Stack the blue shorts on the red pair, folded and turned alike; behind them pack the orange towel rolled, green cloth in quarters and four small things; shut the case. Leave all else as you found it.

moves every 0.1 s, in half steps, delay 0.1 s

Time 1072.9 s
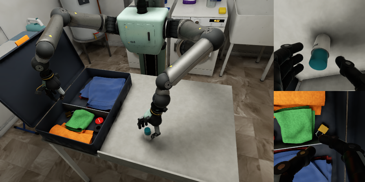C544 R372660414494600502406494534052t500484645i523508646m500554646r477549646e385579487 L493692373469595493559514421060t500540645i523462647m500461646r477462647e571596424

hold
Lt500497500i500504500m500503500r500504500
Lt500495500i500505500m500505500r500505500
Lt500495500i500505500m500505500r500505500
Lt500495500i500505500m500505500r500505500
Lt500495500i500505500m500505500r500505500
Lt500494500i500505500m500505500r500505500
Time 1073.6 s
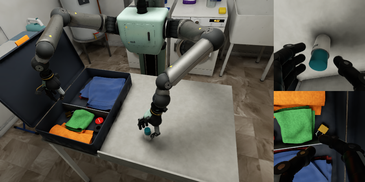C544 R372661414494600502406494534052t500484645i523508646m500554646r477549646e385579487 L493692373469595493559514421051t500535645i523467647m500466646r477467647e571597424

Lt500494500i500505500m500505500r500505500
Lt500494500i500505500m500505500r500505500
Lt500494500i500505500m500505500r500505500
Lt500494500i500505500m500505500r500505500
Lt500494500i500505500m500505500r500505500
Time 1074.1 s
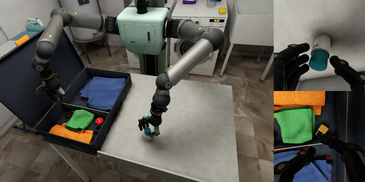C544 R372661414494600502406494534052t500484645i523508646m500554646r477549646e385579487 L493692373469595493559514421037t500528645i523474647m500473646r477474647e571597424

Lt500494500i500505500m500505500r500505500
Lt500497500i500505500m500501500r500505500
Lt500499499i500505500r500505500
Li500505500r500505500
Li500505500r500505500
